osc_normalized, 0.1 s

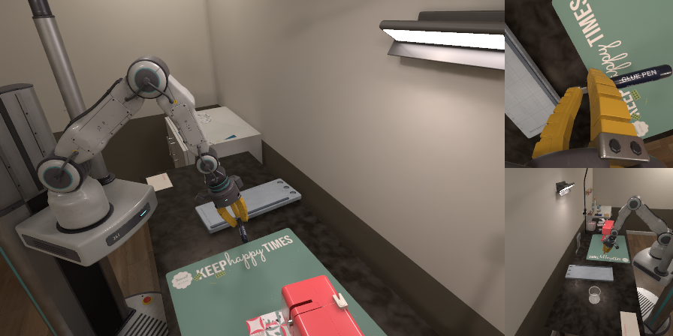R 441 232 118, 27 16 -95, 55 -84 1, 20. Camera 786 -440 726, -34 81 -48, 93 36 -5

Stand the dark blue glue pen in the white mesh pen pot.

[-0.087, 0.118, 0.033, 0.075, -0.030, -0.031, 0.91]
